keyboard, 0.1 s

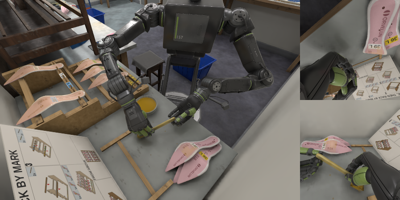R -3 536 318, 46 89 5, 17 -3 -98, 2, tips 15 40 125, 21 57 126, 5 58 127, -10 40 66, -22 39 60. L 103 503 330, -70 -19 -68, 26 -96 -1, 0, tips 13 -44 122, 21 -52 121, 5 -58 125, -11 -52 119, -28 -65 110. Base. Camera 1387, -1 75 67, 100 1 0

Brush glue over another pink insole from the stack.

R> x2
